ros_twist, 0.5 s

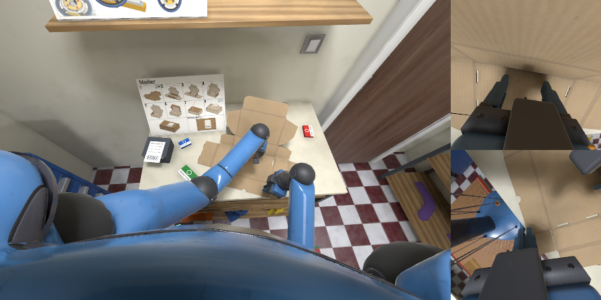R 352 -129 91, 3 30 -95, 96 -27 -5, 5. L 555 -67 37, 15 -2 -99, -14 -99 0, 70. Base. Head 8 60. Camera 105 20 825, 49 6 -87, 14 -99 1

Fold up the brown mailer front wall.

right_twist: {linear: {x: -0.039, y: 0.064, z: -0.112}, angular: {x: -0.62, y: 0.09, z: 0.00}}
right_gripper: {position: 0.000}
left_twist: {linear: {x: 0.000, y: 0.000, z: 0.000}, angular: {x: 0.00, y: 0.00, z: 0.00}}
left_gripper: {position: 0.070}
cmd_vel: {linear: {x: 0.000, y: 0.000}, angular: {z: 0.000}}
head: {pan: 0.00, tilt: 0.00}
